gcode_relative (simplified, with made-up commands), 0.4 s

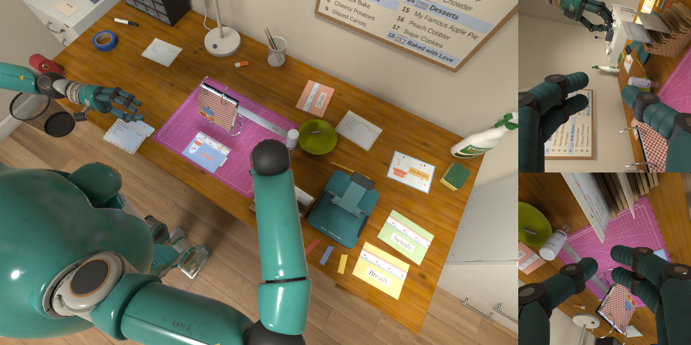R 435 -335 303, 25 15 -96, -88 44 -16, 11, tips 0 -15 145, 12 13 146, -12 13 147. L 359 56 354, 29 -95 -13, -17 8 -98, 30, tips 0 24 145, 12 -23 147, -12 -23 146. Base. Camera 218 -458 948, 28 20 -94, 55 -83 -1

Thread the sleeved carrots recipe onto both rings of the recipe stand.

T1 G91 G1 X7.2 Y-49.3 Z-15.3 A-12.4 B-4.4 C15.8 S11.7
T2 G91 G1 X-16.5 Y5.9 Z0.4 A6.7 B0.1 C-9.4 S30.0
